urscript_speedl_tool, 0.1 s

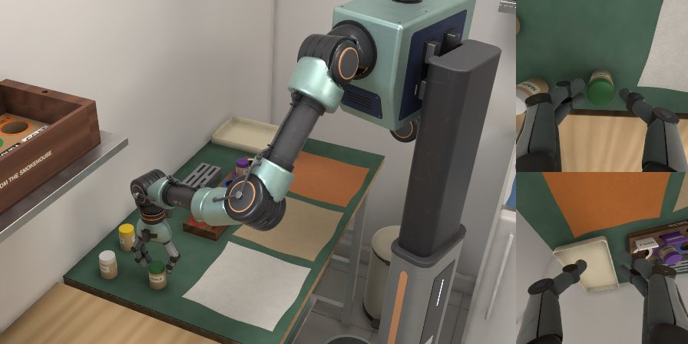R 158 942 1776, -26 94 20, -61 0 -80, 44, tips 0 -31 146, 12 30 146, -12 30 147. L -235 1038 1185, 0 100 0, 91 0 -42, 49, tips 0 34 145, 12 -32 147, -12 -32 147. Base. Camera 1106, 1 54 84, 100 -2 0

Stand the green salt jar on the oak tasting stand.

speedl(in_tool([0.000, 0.000, 0.000, 0.00, 0.00, 0.00]), a=5) # right
rq_move(166) # right
set_thumb([0.000, 0.000, 0.000]) # right
set_index([0.000, 0.000, 0.000]) # right
set_middle([0.000, 0.000, 0.000]) # right
speedl(in_tool([0.000, 0.000, 0.000, 0.00, 0.00, 0.00]), a=5) # left
rq_move(174) # left
set_thumb([0.000, -0.012, 0.000]) # left
set_index([0.000, 0.012, 0.000]) # left
set_middle([0.000, 0.012, 0.000]) # left
set_base([0.000, 0.000, 0.00])
